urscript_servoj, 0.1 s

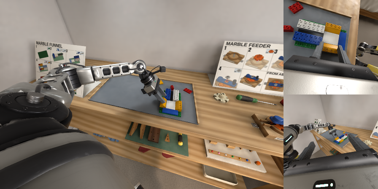R joints 26 41 18 116 -58 85 -32, 370 -212 1134, 18 98 -10, 98 -18 1, 110. L joints 50 67 -56 97 -78 57 -44, 489 256 863, 30 -58 -76, -89 -46 0, 46. Torso joints 356. Base. Head 43 40. Camera 102 57 1239, 56 52 -64, 68 -74 0
servoj([0.4579, 0.7137, 0.3196, 2.0182, -1.0072, 1.4863, -0.5624]) # right
rq_move(0) # right
servoj([0.8796, 1.1609, -0.9810, 1.7008, -1.3550, 0.9909, -0.7753]) # left
rq_move(149) # left
set_torso([0.356])
set_base([0.000, 0.000, 0.0000])
set_head([0.7440, 0.7008])

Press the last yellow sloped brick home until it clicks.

rq_move(206) # left
set_base([0.000, 0.000, -0.0004])
set_head([0.7417, 0.7003])
